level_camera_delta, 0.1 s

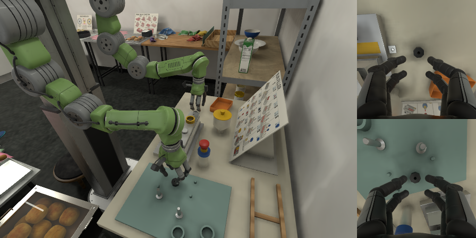R -42 565 389, 1 100 0, -80 1 60, 37, tips 18 -27 147, 18 26 147, -18 26 147, -18 -26 146. L 85 563 825, 1 100 0, 43 0 91, 44, tips 19 30 147, 18 -30 147, -18 -30 147, -18 30 146. Camera 633, -3 62 79, 100 5 0

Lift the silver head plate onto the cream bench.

R488484481500547501501t500500500i500500500m500500500r500500500 L491457471500529501501t500500500i500500500m500500500r500499500
